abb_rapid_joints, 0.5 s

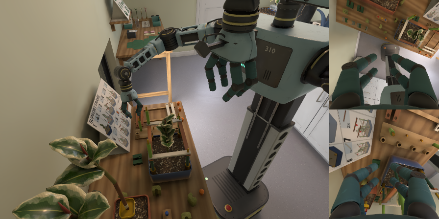R joints 72 54 -88 70 -80 70 15, 539 -325 219, 1 28 -96, -100 7 1, 25, tips 19 -21 131, 19 21 131, -19 21 131, -19 -20 131. L joints 142 37 -109 98 -48 99 -32, 404 138 594, 0 0 -100, 0 -100 0, 30, tips 19 23 131, 19 -23 131, -19 -23 131, -19 23 131. Torso joints 821. Base. Camera 676 389 834, -31 -69 -65, -89 45 -6
T_ROB_R: MoveAbsJ [72.0,54.1,-87.7,70.0,-79.5,70.2,15.3], vmax, fine, tool0;
T_ROB_R: g_MoveTo 25.3;
T_ROB_R: Set_thumb [18.7,-20.5,131.0];
T_ROB_R: Set_index [18.6,21.0,131.4];
T_ROB_R: Set_middle [-18.6,20.7,131.4];
T_ROB_R: Set_ring [-18.6,-20.5,130.9];
T_ROB_L: MoveAbsJ [141.9,36.7,-108.8,97.8,-48.2,99.0,-32.4], vmax, fine, tool0;
T_ROB_L: g_MoveTo 30.0;
T_ROB_L: Set_thumb [18.6,23.1,131.0];
T_ROB_L: Set_index [18.6,-23.1,131.4];
T_ROB_L: Set_middle [-18.6,-23.1,131.4];
T_ROB_L: Set_ring [-18.6,23.1,131.4];
Set_torso [821.3];
Set_base [0.0,0.0,0.0];

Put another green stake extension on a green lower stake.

T_ROB_R: MoveAbsJ [62.2,61.5,-86.9,71.2,-75.3,57.0,20.2], vmax, fine, tool0;
T_ROB_R: g_MoveTo 25.6;
T_ROB_R: Set_thumb [18.7,-20.6,131.0];
T_ROB_R: Set_index [18.6,20.9,131.4];
T_ROB_R: Set_middle [-18.6,20.6,131.4];
T_ROB_R: Set_ring [-18.6,-20.0,131.2];
T_ROB_L: MoveAbsJ [141.8,36.6,-108.9,97.7,-48.3,99.0,-32.5], vmax, fine, tool0;
T_ROB_L: g_MoveTo 29.9;
T_ROB_L: Set_thumb [18.6,23.1,130.3];
T_ROB_L: Set_index [18.6,-22.8,131.5];
T_ROB_L: Set_middle [-18.6,-22.9,131.5];
T_ROB_L: Set_ring [-18.6,22.9,131.5];
